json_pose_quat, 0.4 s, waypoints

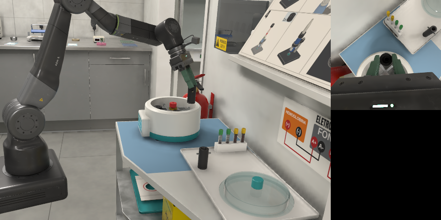R 661 -93 223, 31 -39 -87, -77 -64 1, 29. Base. Camera -16 -1128 532, 45 83 -32, 88 -46 5
{"arm": {"position": [0.661, -0.093, 0.223], "rotation": [0.113, 0.875, -0.411, 0.231], "gripper": 0.029}, "base": [0.000, 0.000, 0.000]}

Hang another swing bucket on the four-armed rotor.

{"arm": {"position": [0.680, -0.039, 0.194], "rotation": [0.089, 0.914, -0.318, 0.238], "gripper": 0.021}}
